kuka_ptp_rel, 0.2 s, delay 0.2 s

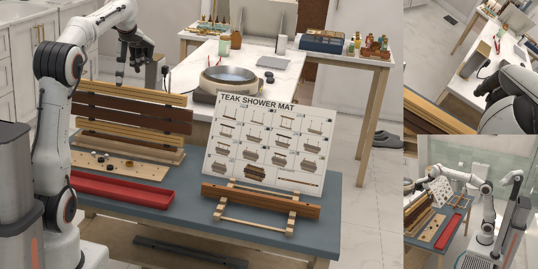R joints -4 7 79 -19 66 -14, 687 60 308, 1 3 -100, 100 0 1, 99, tips 21 -16 175, 22 148 176, 9 62 106, -14 57 94, -30 55 85. Torso joints 284. Base. Camera -881 -625 856, 88 23 -41, 28 -96 7

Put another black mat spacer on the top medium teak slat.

PTP_REL {A1 -0.06, A2 -3.86, A3 4.60, A4 0.24, A5 -0.90, A6 0.37}
GRIP(81.8)
SET_thumb({thumb_x 0.1, thumb_y 8.0, thumb_z 0.1})
SET_index({index_x 0.6, index_y -8.8, index_z 0.1})
